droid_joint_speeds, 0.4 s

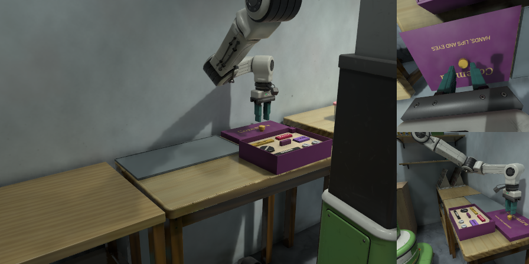R joints -7 53 69 63 -48 -89 -61, 821 -271 83, 0 0 -100, -19 98 0, 35. Torso joints 484. Base. Camera -523 523 535, 89 -33 -31, -36 -93 -2

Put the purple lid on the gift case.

[0.06, -0.09, -0.02, -0.21, 0.07, 0.18, 0.09, 0.63, 0.000, 0.000, 0.000, 0.000]
